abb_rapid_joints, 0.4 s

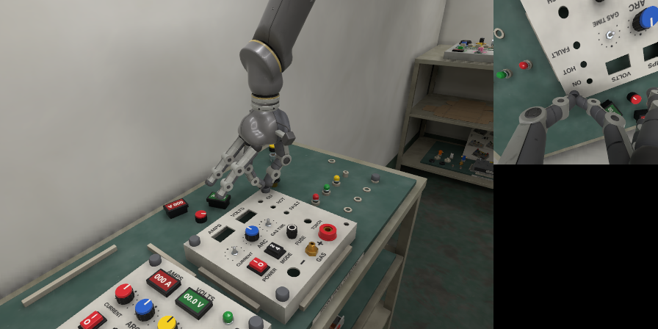R joints 6 50 4 101 -11 34 -76, 613 -20 90, 2 3 -100, 40 92 4, 0, tips 0 -11 176, 30 122 159, 0 9 178, -30 123 159. Torso joints 941. Base. Camera 179 510 501, 60 -65 -48, -75 -66 -5
MoveAbsJ [6.4,49.6,4.3,100.8,-11.3,33.5,-76.2], vmax, fine, tool0;
g_MoveTo 0.0;
Set_thumb [0.0,-11.4,175.7];
Set_index [30.3,121.6,159.2];
Set_middle [0.0,9.1,178.3];
Set_ring [-30.3,122.9,158.6];
Set_torso [941.1];
Set_base [0.0,0.0,0.0];

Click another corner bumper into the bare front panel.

MoveAbsJ [6.2,52.0,4.2,99.7,-11.2,32.3,-75.7], vmax, fine, tool0;
Set_thumb [0.0,-5.4,173.7];
Set_index [30.3,110.5,168.0];
Set_middle [0.0,0.0,174.5];
Set_ring [-30.3,113.0,166.2];
